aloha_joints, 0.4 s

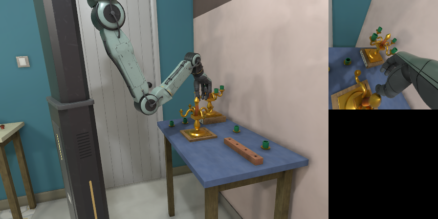R joints 7 15 116 13 -95 -16, 615 -7 218, 0 0 -100, 97 24 0, 44, tips 21 27 148, 30 91 150, 8 91 150, -13 48 79. Torso joints 724. Base. Camera -295 -857 470, 58 78 -25, 80 -60 -5
[0.130, 0.253, 2.026, 0.219, -1.662, -0.279, 0.39, 0.021, 0.027, 0.148, 0.030, 0.091, 0.150, 0.008, 0.091, 0.150, -0.013, 0.048, 0.079, 0.724, 0.000, 0.000, 0.000]

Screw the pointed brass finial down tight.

[0.190, 0.240, 2.042, 0.273, -1.681, -0.345, 0.43, 0.017, 0.022, 0.149, 0.031, 0.091, 0.150, 0.008, 0.091, 0.150, -0.013, 0.048, 0.080, 0.724, 0.000, 0.000, 0.000]
